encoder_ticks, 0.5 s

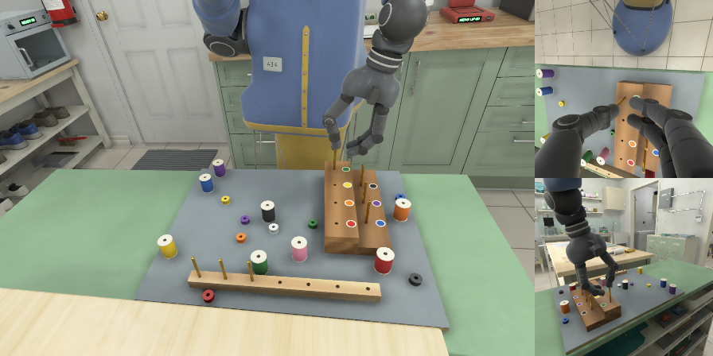R joints 138 -13 -106 110 -67 41 107, 470 218 135, 6 -30 -95, -16 94 -30, 13, tips 0 -18 176, 15 17 178, -15 16 178. Torso joints 482. Camera 1080 272 509, -73 -30 -61, -32 94 -9
3617,1899,844,3296,1281,2516,3268,13,0,-18,176,15,17,178,-15,16,178,482

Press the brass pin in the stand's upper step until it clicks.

3621,1906,849,3296,1278,2521,3263,14,0,-19,178,15,18,178,-15,16,177,482
